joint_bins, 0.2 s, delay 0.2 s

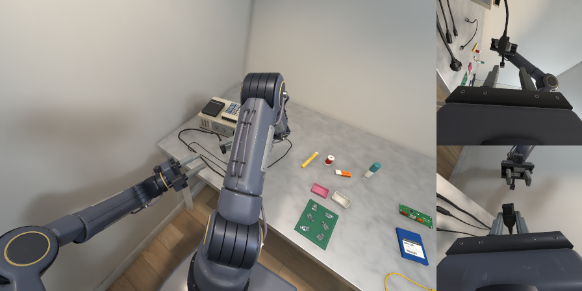R joints 67 36 -25 90 58 107 115, 262 -504 153, 69 68 -22, 21 11 97, 26. L joints -28 89 27 70 76 58 -40, 292 -388 167, -47 -87 16, 31 1 95, 44. Torso joints 510. Camera 14 -70 721, 35 -56 -75, -85 -53 0

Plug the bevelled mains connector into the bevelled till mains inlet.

128 128 128 129 128 128 128 0 120 138 130 111 125 131 126 103 128
